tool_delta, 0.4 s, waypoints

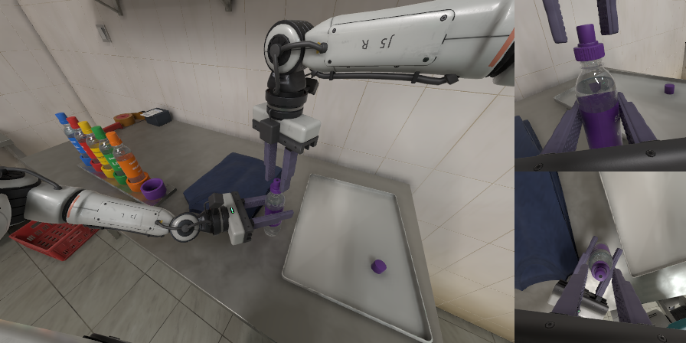R 48 282 302, 0 100 0, 64 0 -77, 39. L 74 392 312, 92 17 36, 36 0 -93, 51. Base. Head 14 40. Camera 504, 0 64 76, 100 0 0

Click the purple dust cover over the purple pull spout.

R523519470500500499500 L499500500500500500496 B500500500 E501500
